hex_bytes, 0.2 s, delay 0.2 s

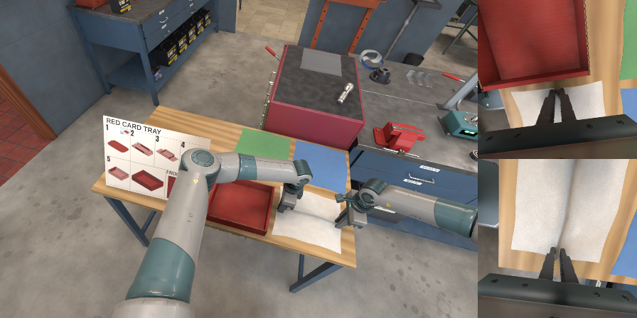R 480 837 360, 0 100 1, 25 -1 97, 13. L 247 837 421, 0 100 0, 26 0 97, 13. Base. Camera 1650, 6 78 62, 100 -8 0

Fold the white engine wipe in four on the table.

800800800800800800F757FD7FC8007F77F5801F79800800800
